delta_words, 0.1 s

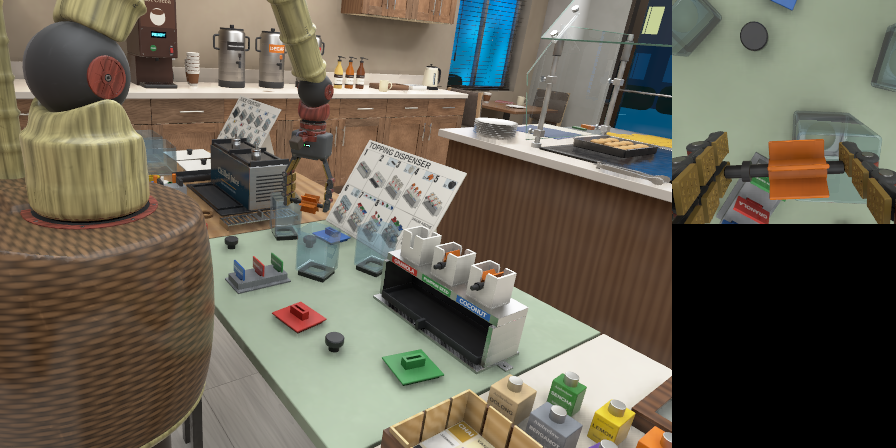R -41 400 1177, -1 100 1, 93 1 -38, 90. Base. Camera 1337, 3 36 93, 100 -8 0

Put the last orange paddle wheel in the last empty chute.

R right 56 up 18 near 37 tipnear 1 ccw 12 close 10 B500500500
